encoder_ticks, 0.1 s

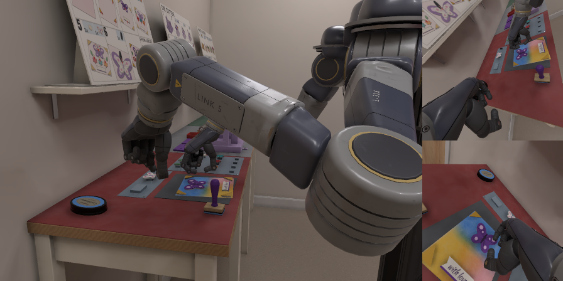R joints 31 32 -62 110 19 -95 25, 449 -78 853, -11 -4 -99, 95 28 -12, 9, tips 17 30 107, 18 65 108, 7 44 74, -10 40 66, -21 39 60. L joints 68 68 -72 103 85 -76 -22, 467 234 948, 0 0 -100, -65 76 0, 12, tips 18 -28 107, 17 -67 108, 6 -43 74, -10 -40 66, -22 -39 59. Torso joints 541. Base. Camera 255 761 1144, 19 -96 -22, -98 -20 1
2395,2416,1345,3294,2262,973,2330,9,17,30,107,18,65,108,7,44,74,-10,40,66,-21,39,60,2825,2823,1226,3215,3013,1179,1803,12,18,-28,107,17,-67,108,6,-43,74,-10,-40,66,-22,-39,59,541,0,0,2048

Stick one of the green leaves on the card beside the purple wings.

2488,2466,1380,3223,2464,1058,2026,13,17,26,107,18,63,108,6,44,74,-10,40,67,-20,39,60,2825,2822,1226,3215,3012,1179,1803,12,18,-28,107,17,-67,108,6,-43,74,-10,-40,66,-22,-39,59,541,0,0,2048
